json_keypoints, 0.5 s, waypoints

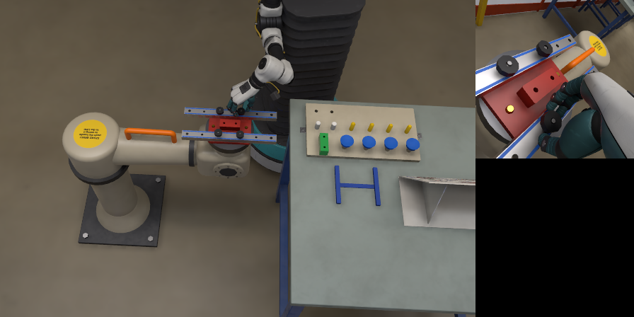R 401 -353 911, 0 0 -100, 22 -98 0, 31, tips 16 25 124, 24 71 126, 6 70 125, -10 42 58, -22 41 52. Base. Camera 1456 -541 2524, -47 8 -88, 13 99 2
{"arm": {"points": [401.3, -353.4, 1031.0, 395.8, -328.2, 911.0, 406.8, -377.8, 910.9], "thumb": [16.3, 24.6, 124.3], "index": [23.7, 71.0, 125.8], "middle": [5.9, 69.9, 125.2], "ring": [-10.1, 41.9, 57.6], "little": [-21.9, 41.5, 52.2]}, "base": [0.0, 0.0, 0.000]}

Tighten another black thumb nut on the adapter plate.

{"arm": {"points": [400.0, -354.2, 1031.5, 374.9, -346.6, 911.5, 425.4, -362.1, 911.5], "thumb": [15.3, 23.2, 124.3], "index": [23.7, 71.4, 125.8], "middle": [6.0, 70.2, 125.2], "ring": [-10.0, 38.9, 63.0], "little": [-21.0, 38.9, 58.5]}}
